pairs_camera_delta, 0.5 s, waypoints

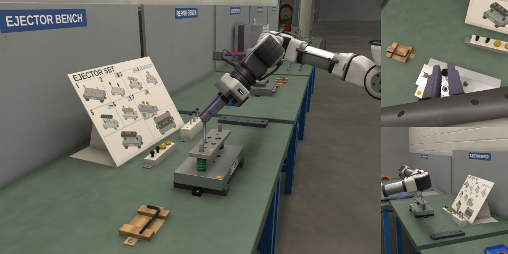R 37 -28 881, -69 71 14, -15 -33 93, 12. Base. Camera 435, -2 -95 -32

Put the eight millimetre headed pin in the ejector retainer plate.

position x=+1 y=+31 z=+11 grip=-12 | base forward=+0 left=-1 turn_left=+0.0
